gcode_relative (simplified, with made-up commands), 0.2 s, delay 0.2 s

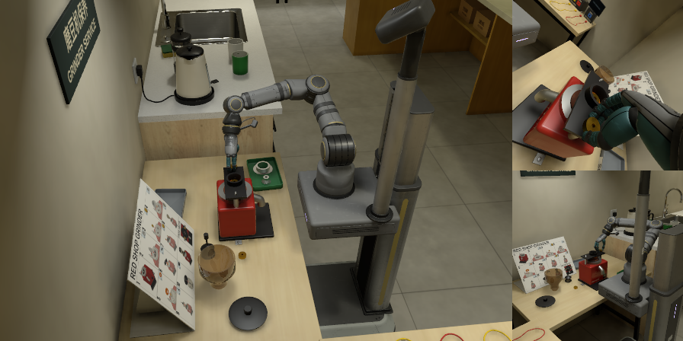R 415 -64 218, 0 -1 -100, 25 97 -1, 20, tips 14 22 105, 21 54 106, 5 55 105. Base. Camera 433 1270 1252, -6 -78 -62, -100 8 -1

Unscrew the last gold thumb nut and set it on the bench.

G91 G1 X-0.3 Y-0.5 Z0.1 A0.1 B0.1 C25.4 S4.8
